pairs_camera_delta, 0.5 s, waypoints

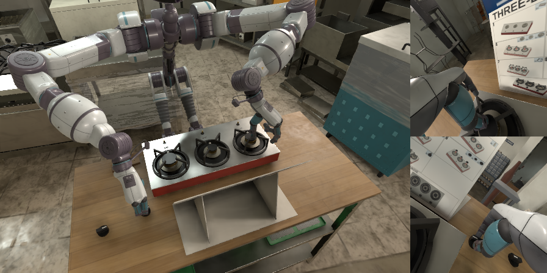R -225 260 867, 5 75 66, 38 60 -71, 0, tips 21 45 153, 24 74 154, 9 54 86. L 240 2 974, -2 71 70, -90 -32 30, 37, tips 22 -17 153, 21 -96 154, 9 -54 92. Base. Camera 817, -2 -71 -70

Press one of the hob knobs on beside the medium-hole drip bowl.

R: position x=+0 y=-11 z=-10 thumb thumb_x=+1 thumb_y=+7 thumb_z=-2 index index_x=+2 index_y=-7 index_z=-2 middle middle_x=+0 middle_y=+0 middle_z=-7 | L: position x=+0 y=-10 z=-10 grip=+10 thumb thumb_x=+0 thumb_y=+8 thumb_z=+0 index index_x=+0 index_y=-8 index_z=+0 middle middle_x=+0 middle_y=+0 middle_z=+0 | base forward=+0 left=+0 turn_left=+0.0
